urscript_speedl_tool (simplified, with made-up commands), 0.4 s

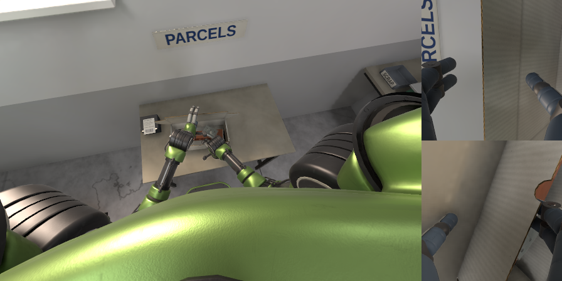R -15 964 319, -36 82 45, -51 -57 64, 88, tips 0 -53 146, 12 52 147, -12 52 146. L -78 705 408, 19 30 93, -6 95 -30, 88, tips 0 53 146, 12 -52 147, -12 -52 147. Base. Head -12 69. Camera 1814, 0 93 36, 100 0 0

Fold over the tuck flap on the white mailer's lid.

right: speedl(in_tool([0.000, 0.000, 0.000, 0.00, 0.00, 0.00]), a=5)
right: rq_move(77)
right: set_thumb([0.000, 0.000, 0.000])
right: set_index([0.000, 0.000, 0.000])
right: set_middle([0.000, 0.000, 0.000])
left: speedl(in_tool([-0.012, 0.054, 0.065, 0.09, 0.00, 0.00]), a=5)
left: rq_move(77)
left: set_thumb([0.000, 0.000, 0.000])
left: set_index([0.000, 0.000, 0.000])
left: set_middle([0.000, 0.000, 0.000])
set_base([0.000, 0.000, 0.000])
set_head([0.00, 0.00])
